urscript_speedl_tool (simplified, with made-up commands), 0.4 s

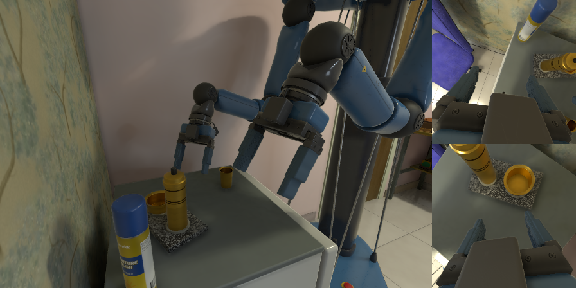R -74 258 562, -18 87 -46, -93 -1 36, 78. L 73 154 305, -45 85 -27, -52 0 85, 94. Base. Camera 361, 0 32 95, 100 1 0

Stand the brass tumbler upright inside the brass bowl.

right: speedl(in_tool([-0.160, -0.118, -0.100, -0.24, 0.06, 0.42]), a=5)
right: rq_move(44)
left: speedl(in_tool([0.000, 0.000, 0.000, 0.00, 0.00, 0.00]), a=5)
left: rq_move(1)
set_base([0.000, 0.000, 0.000])
